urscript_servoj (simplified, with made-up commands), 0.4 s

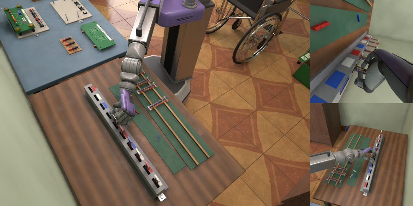R joints -53 81 181 3 -17 -74, 572 667 873, 83 18 -54, -23 97 -3, 0, tips 18 33 104, 19 61 104, 7 35 81, -8 30 74, -17 32 66. Torso joints 607. Base. Camera 651 1084 1593, -30 -50 -81, -90 43 7
servoj([-0.9315, 1.4062, 0.181, 0.0515, -0.2986, -1.2879])
rq_move(254)
set_thumb([0.018, 0.033, 0.104])
set_index([0.019, 0.061, 0.104])
set_middle([0.007, 0.035, 0.081])
set_ring([-0.008, 0.030, 0.074])
set_little([-0.017, 0.032, 0.066])
set_torso([0.607])
set_base([0.000, 0.000, 0.0000])

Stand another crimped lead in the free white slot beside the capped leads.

servoj([-0.9331, 1.4017, 0.181, 0.0380, -0.2910, -1.2801])
rq_move(250)
set_thumb([0.018, 0.032, 0.104])
set_index([0.019, 0.062, 0.104])
set_middle([0.006, 0.035, 0.082])
set_ring([-0.008, 0.030, 0.075])
set_little([-0.017, 0.032, 0.067])
